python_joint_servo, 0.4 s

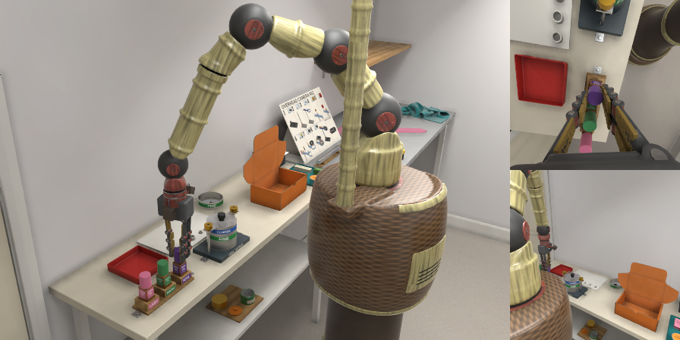R joints -58 37 26 92 0 25 -61, 335 483 106, 0 0 -100, -87 -49 0, 29. Torso joints 372. Base. Camera -751 1131 913, 69 -60 -40, -65 -76 1
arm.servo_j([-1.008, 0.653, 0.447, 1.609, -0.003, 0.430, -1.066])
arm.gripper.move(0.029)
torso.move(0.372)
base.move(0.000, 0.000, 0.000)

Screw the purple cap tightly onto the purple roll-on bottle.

arm.servo_j([-1.004, 0.652, 0.457, 1.599, 0.010, 0.441, -0.187])
arm.gripper.move(0.000)
